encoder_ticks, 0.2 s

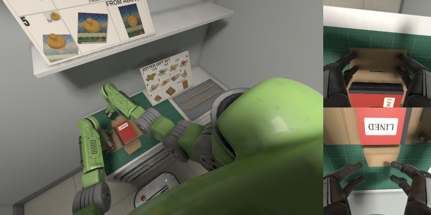R joints -16 33 21 37 151 102 70, 640 -29 907, 9 8 -99, -7 100 7, 62, tips 18 -39 140, 18 38 140, -18 39 140, -18 -39 140. L joints -12 -2 37 63 139 121 -26, 501 108 866, 0 0 -100, 100 6 0, 96, tips 18 56 147, 18 -56 146, -18 -56 147, -18 56 147. Torso joints 812. Base. Camera 93 -39 1647, 47 -31 -82, -55 -84 0
1871,2426,2282,2473,3767,3211,2844,62,18,-39,140,18,38,140,-18,39,140,-18,-39,140,1912,2030,2466,2760,3628,3420,1754,96,18,56,147,18,-56,146,-18,-56,147,-18,56,147,812,0,0,2048

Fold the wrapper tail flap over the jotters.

1875,2504,2199,2421,3813,3105,2885,62,18,-39,140,18,39,140,-18,39,140,-18,-38,140,1910,2025,2461,2763,3632,3410,1763,94,18,56,146,18,-55,147,-18,-58,147,-18,55,147,811,0,0,2048
